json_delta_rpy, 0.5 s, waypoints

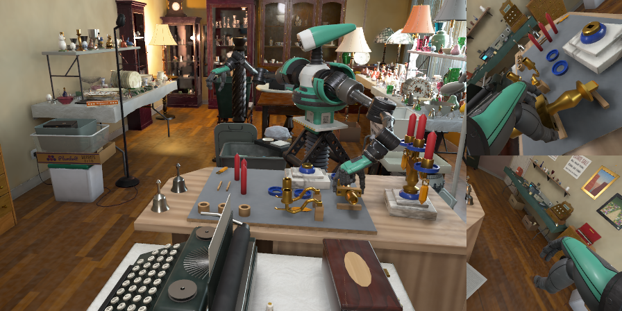R 501 -231 322, 26 5 -97, 95 17 26, 40, tips 15 19 124, 24 74 125, 6 74 126, -10 40 65, -21 39 60. L 254 724 87, 1 1 -100, -91 41 -1, 53, tips 15 0 125, 15 -91 126, 6 -45 63, -10 -42 56, -22 -42 51. Base. Camera 976 1735 609, -27 -91 -32, -96 28 0

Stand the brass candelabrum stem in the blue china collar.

{"right": {"position": {"x": -0.4, "y": -1.4, "z": -0.1}, "thumb": {"thumb_x": 0.2, "thumb_y": -0.6, "thumb_z": 0.0}, "index": {"index_x": 0.0, "index_y": 0.7, "index_z": 0.0}, "middle": {"middle_x": 0.0, "middle_y": 0.7, "middle_z": 0.0}, "ring": {"ring_x": 0.0, "ring_y": 0.0, "ring_z": 0.1}, "little": {"little_x": 0.1, "little_y": 0.1, "little_z": -0.1}}, "left": {"position": {"x": 116.4, "y": -118.6, "z": 101.2}, "rotation": {"roll": 22.0, "pitch": -13.0, "yaw": -7.3}, "grip": 0.39, "thumb": {"thumb_x": 2.2, "thumb_y": -33.7, "thumb_z": -2.0}, "index": {"index_x": 2.3, "index_y": 32.1, "index_z": -3.1}, "middle": {"middle_x": 0.0, "middle_y": 0.4, "middle_z": 0.4}, "ring": {"ring_x": -0.2, "ring_y": -0.2, "ring_z": -0.1}, "little": {"little_x": 0.6, "little_y": 0.0, "little_z": 0.7}}, "base": {"forward": -0.1, "left": 0.1, "turn_left": 0.0}}
